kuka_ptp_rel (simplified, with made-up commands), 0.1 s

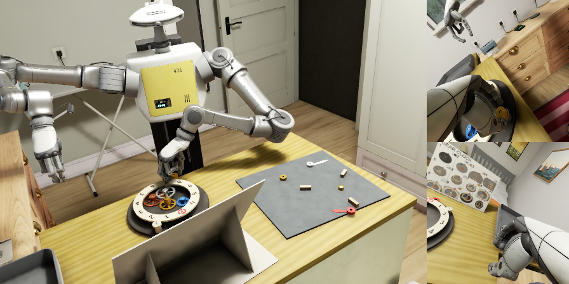R joints 107 107 -106 115 -92 50 -148, 522 -418 208, 0 1 -100, 100 0 0, 38, tips 14 23 134, 26 78 135, 7 78 136, -11 43 71. L joints 53 29 -59 133 52 -78 26, 443 -75 61, -1 0 -100, -27 96 0, 28, tips 15 -28 134, 25 -73 135, 7 -73 135, -11 -44 71. Torso joints 677. Base. Camera 1544 -124 762, -86 17 -48, 25 96 -11

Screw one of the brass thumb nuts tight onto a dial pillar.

R: GRIP(38.4)
L: GRIP(21.0)
